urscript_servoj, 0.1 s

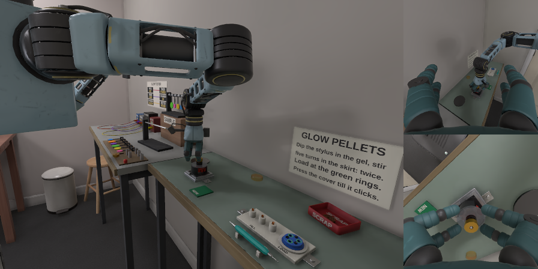R joints 91 44 -109 105 -94 72 -156, 454 -164 57, 1 0 -100, 79 61 1, 30, tips 19 -23 109, 19 23 109, -19 23 109, -19 -23 109. L joints 26 37 -2 124 -76 67 -122, 443 93 381, 25 -96 -13, -97 -25 -4, 112, tips 19 66 131, 19 -66 131, -19 -66 131, -19 66 131. Torso joints 738. Base. Camera -57 -646 316, 73 64 -22, 66 -75 2
servoj([1.5895, 0.7607, -1.8964, 1.8266, -1.6465, 1.2595, -2.7267]) # right
rq_move(187) # right
set_thumb([0.019, -0.023, 0.109]) # right
set_index([0.019, 0.023, 0.109]) # right
set_middle([-0.019, 0.023, 0.109]) # right
set_ring([-0.019, -0.023, 0.109]) # right
servoj([0.4568, 0.6439, -0.0383, 2.1609, -1.3315, 1.1691, -2.1225]) # left
rq_move(0) # left
set_thumb([0.019, 0.066, 0.131]) # left
set_index([0.019, -0.066, 0.131]) # left
set_middle([-0.019, -0.066, 0.131]) # left
set_ring([-0.019, 0.066, 0.131]) # left
set_torso([0.738])
set_base([0.000, 0.000, 0.0000])

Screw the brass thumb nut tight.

servoj([1.6022, 0.7635, -1.9090, 1.8314, -1.6375, 1.2554, -2.8363]) # right
servoj([0.4629, 0.6449, -0.0391, 2.1600, -1.3311, 1.1696, -2.1179]) # left
set_torso([0.737])
